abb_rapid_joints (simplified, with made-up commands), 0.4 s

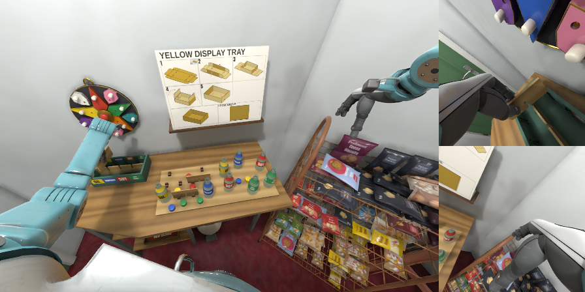R joints 87 46 -64 94 62 -86 43, 565 -253 395, 0 0 -100, 100 0 0, 96, tips 15 -12 123, 21 106 124, 4 106 125. L joints 26 40 8 70 -8 -99 82, 385 658 136, -3 5 -100, 32 -95 -6, 0, tips 15 -40 125, 21 -55 126, 4 -55 125. Torso joints 441. Base. Camera 110 22 652, 69 19 -70, 26 -96 0
T_ROB_R: MoveAbsJ [87.4,45.8,-63.9,94.5,61.6,-86.1,43.0], v10, fine, tool0;
T_ROB_R: g_MoveTo 96.0;
T_ROB_R: Set_thumb [15.0,-12.0,123.1];
T_ROB_R: Set_index [21.2,105.6,124.3];
T_ROB_R: Set_middle [4.0,106.3,125.3];
T_ROB_L: MoveAbsJ [25.7,40.4,7.7,69.6,-7.6,-98.5,81.8], v10, fine, tool0;
T_ROB_L: g_MoveTo 0.2;
T_ROB_L: Set_thumb [14.7,-39.8,124.6];
T_ROB_L: Set_index [20.6,-54.7,125.6];
T_ROB_L: Set_middle [3.8,-55.4,124.9];
Set_torso [441.3];
Set_base [0.0,0.0,0.0];

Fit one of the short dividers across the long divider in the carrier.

T_ROB_L: MoveAbsJ [27.8,39.7,7.4,61.5,-9.8,-94.4,85.5], v100, fine, tool0;
T_ROB_L: g_MoveTo 0.0;
T_ROB_L: Set_thumb [16.0,-51.9,120.5];
T_ROB_L: Set_index [20.5,-47.3,122.7];
T_ROB_L: Set_middle [4.0,-52.0,123.4];
Set_base [0.0,-0.1,0.0];
